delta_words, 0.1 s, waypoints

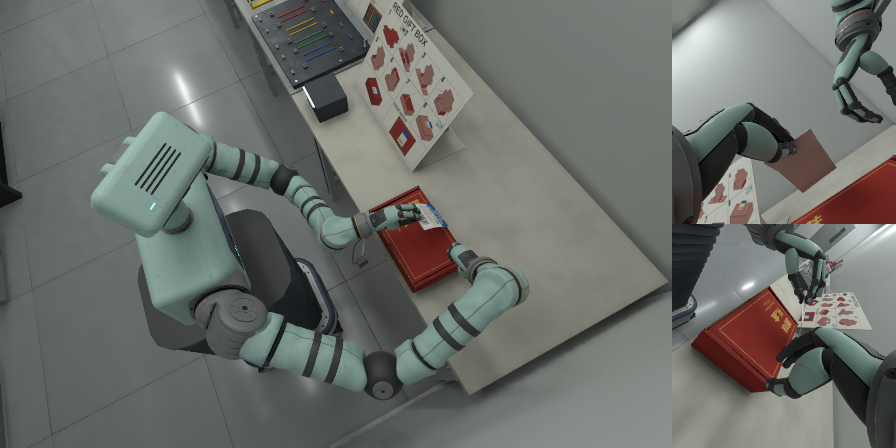R 196 857 243, 11 99 5, -38 -1 93, 26, tips 13 20 104, 18 59 105, 4 58 105. L 104 825 354, 85 51 15, -47 85 -23, 0, tips 13 -36 104, 17 -44 104, 3 -44 105. Base. Camera 1859, -10 92 39, 99 11 0

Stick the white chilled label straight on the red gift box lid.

R right 0 tipaway 0 open 1t500500500i500500500m500500500 L right 3 down 2 near 23 tipaway 0t502485494i500509496m501506497 B500500501
